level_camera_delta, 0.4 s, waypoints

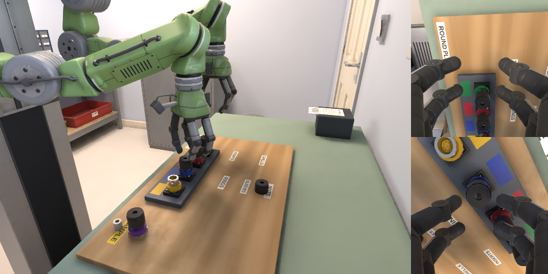R -40 279 557, -1 100 0, -59 0 81, 37, tips 18 -27 147, 18 26 146, -18 26 146, -18 -26 146. L 23 232 757, 0 100 0, 91 0 -42, 41, tips 19 28 146, 18 -29 147, -18 -28 147, -18 28 147. Base. Camera 374, -1 40 91, 100 2 0

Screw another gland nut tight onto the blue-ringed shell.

R490516506500425500499i500500500m500500500r500500500 L500500500500500500501t500500500i500500500m500500500r500500500 B500500500
